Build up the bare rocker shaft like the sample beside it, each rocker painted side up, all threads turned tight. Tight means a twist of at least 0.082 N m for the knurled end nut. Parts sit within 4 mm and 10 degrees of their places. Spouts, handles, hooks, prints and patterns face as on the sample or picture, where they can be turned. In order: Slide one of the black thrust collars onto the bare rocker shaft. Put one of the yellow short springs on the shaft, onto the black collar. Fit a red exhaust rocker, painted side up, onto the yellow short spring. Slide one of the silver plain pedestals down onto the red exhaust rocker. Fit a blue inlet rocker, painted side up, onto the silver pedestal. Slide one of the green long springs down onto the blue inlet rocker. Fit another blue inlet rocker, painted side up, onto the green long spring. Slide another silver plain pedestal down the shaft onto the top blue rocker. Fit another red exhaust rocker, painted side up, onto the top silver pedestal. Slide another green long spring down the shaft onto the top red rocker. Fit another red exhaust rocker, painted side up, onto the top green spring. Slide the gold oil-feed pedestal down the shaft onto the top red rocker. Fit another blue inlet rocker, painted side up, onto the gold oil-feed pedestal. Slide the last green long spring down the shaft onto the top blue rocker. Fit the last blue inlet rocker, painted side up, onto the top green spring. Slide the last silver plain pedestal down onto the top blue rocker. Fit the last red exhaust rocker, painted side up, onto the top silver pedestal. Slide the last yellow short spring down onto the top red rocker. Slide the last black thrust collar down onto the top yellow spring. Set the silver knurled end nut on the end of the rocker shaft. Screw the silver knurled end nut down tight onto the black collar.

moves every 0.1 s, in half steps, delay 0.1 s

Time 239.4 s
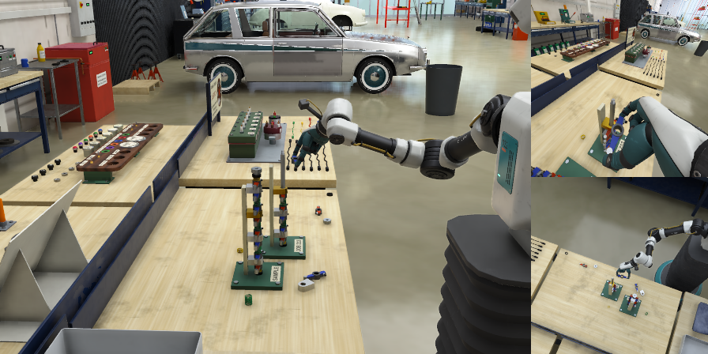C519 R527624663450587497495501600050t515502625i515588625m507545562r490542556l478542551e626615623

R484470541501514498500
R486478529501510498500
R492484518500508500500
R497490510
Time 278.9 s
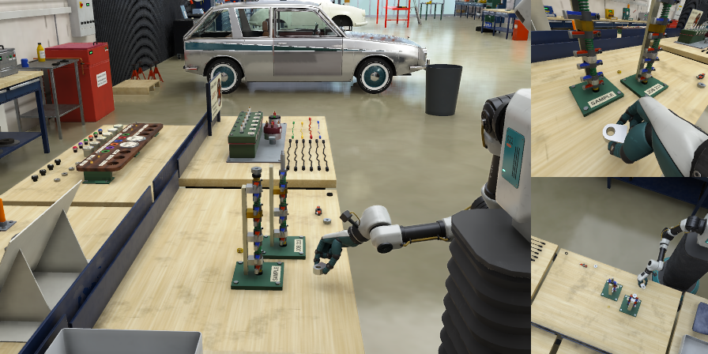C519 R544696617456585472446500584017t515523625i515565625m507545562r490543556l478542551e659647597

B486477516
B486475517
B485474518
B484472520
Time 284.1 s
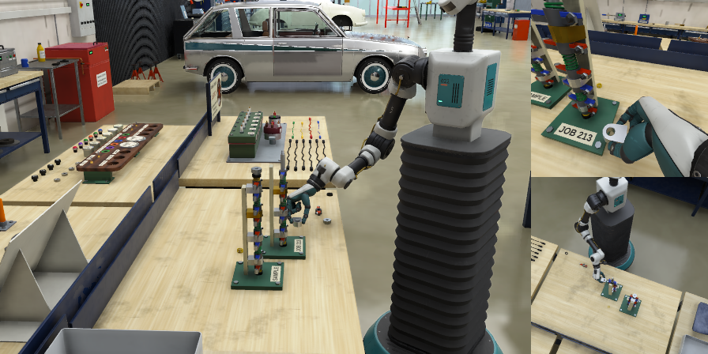C519 R529696703495585447401500510017t515523625i515565625m507545562r490543556l478542551e616647780

B494489508
B495491507
B496493505
B497495503
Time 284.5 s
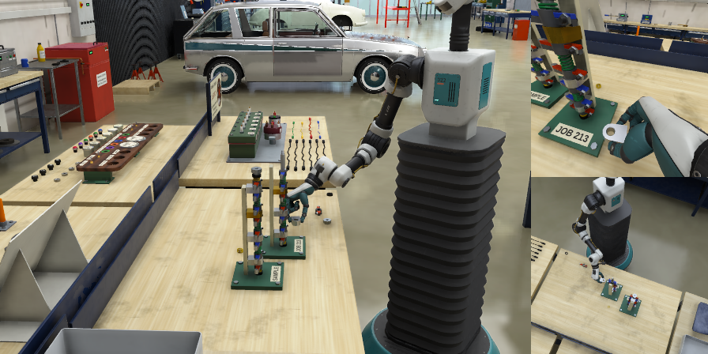C519 R528695705496585447400500508017t515523625i515565625m507545562r490543556l478542551e613647784

B498496502
hold
hold
hold
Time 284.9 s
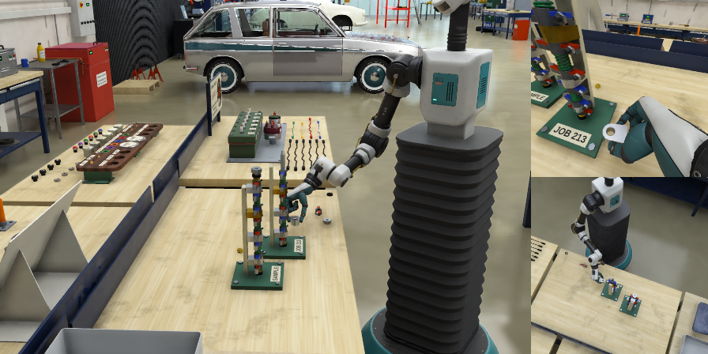C519 R527696706496585447400500507017t515523625i515565625m507545562r490543556l478542551e612647786

R500492498500498500500
R496486496500494500500
R492474497500488500500
R487464493500484500500
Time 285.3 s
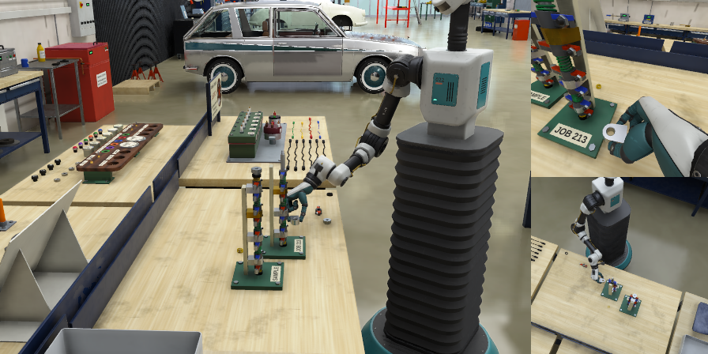C519 R527695706497585447400500506017t515523625i515565625m507545562r490543556l478542551e611647786

R483450491500476500500
R477438490500470500500
R473424488500464500500
R471418486500462500500
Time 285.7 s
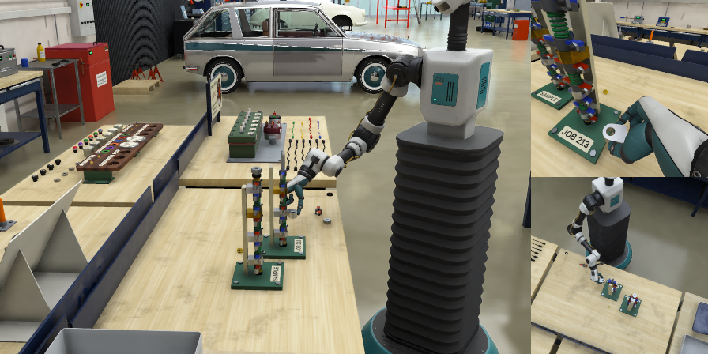C519 R524686704505585447400500491017t515523625i515565625m507545562r490543556l478542551e602642791

R469416484500460500500
R469414482500460500500
R471414482500460500500
R471414482500460500500
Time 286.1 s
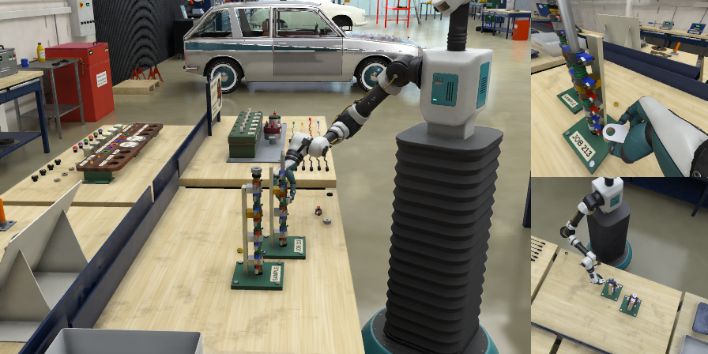C519 R518671702518585450406500466017t515523625i515565625m507545562r490543556l478542551e584628797

R471414484500458500500
R471414482500458500500
R472414480500458500500
R474414478500460500500t503520495i503483495
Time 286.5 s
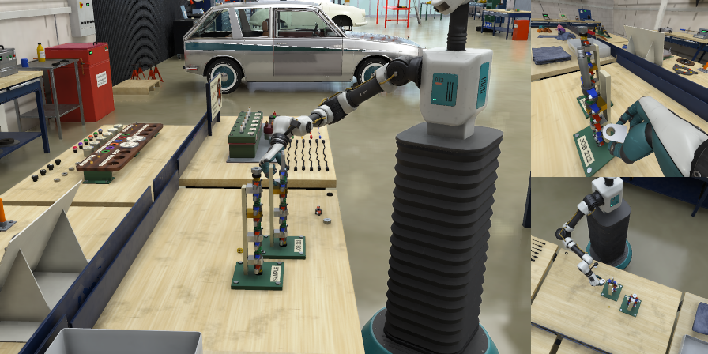C519 R513655699531585457419500442017t515523625i515565625m507545562r490543556l478542551e570614796

R478414476500460500500
R482418471500458500500
R484418467500458500500
R487422463500460500500
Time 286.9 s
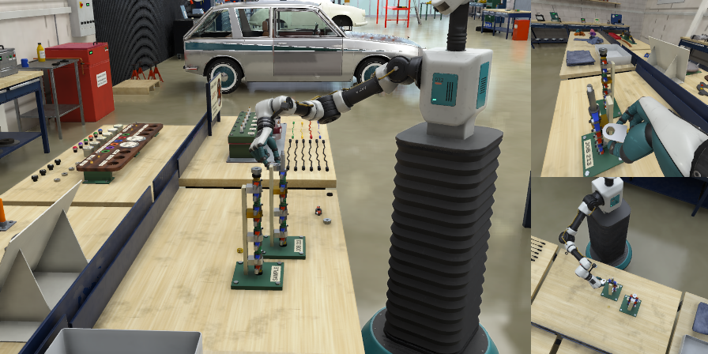C519 R508640695541585467437500422016t516524625i515565626m507545562r490543556l478542551e562612783

R493428462500464500500
R497434462500466500500
R502444466500470500500
R504454468500476500500
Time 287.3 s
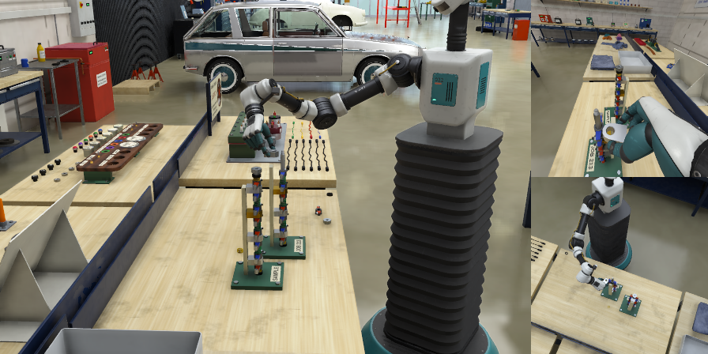C519 R506626688548585478459500409016t516524625i515565626m507545562r490543556l478542551e557611761

R506464473500480500500t500519495
R506470477500484500500
R505478486500490502500
R505486492500494502500
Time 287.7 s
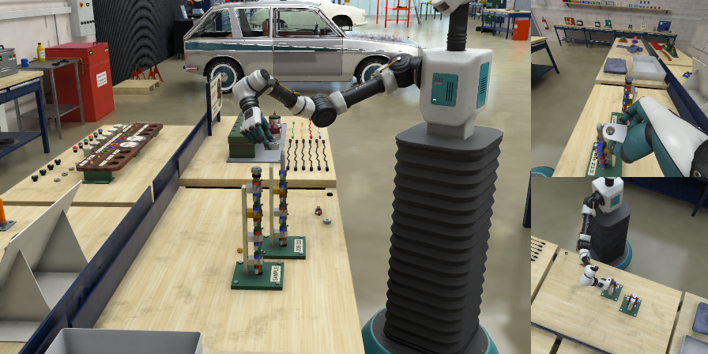C519 R506619683551585485473500404016t516524625i515565626m507545562r490543556l478542551e554605747

R504492498
hold
hold
hold
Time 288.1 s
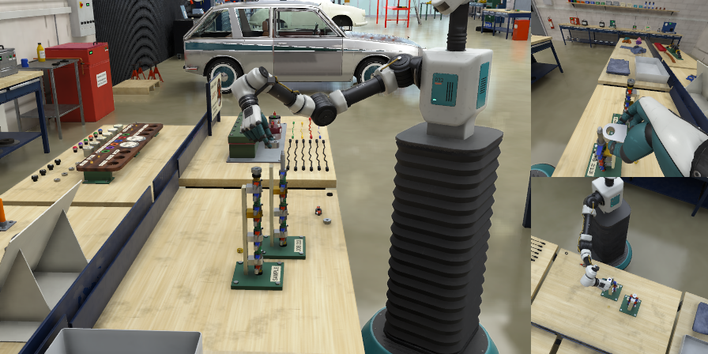C519 R506618682551585487475500403016t516524625i515565626m507545562r490543556l478542551e554604745

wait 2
R506494502
hold
R506494504
R506496502
hold
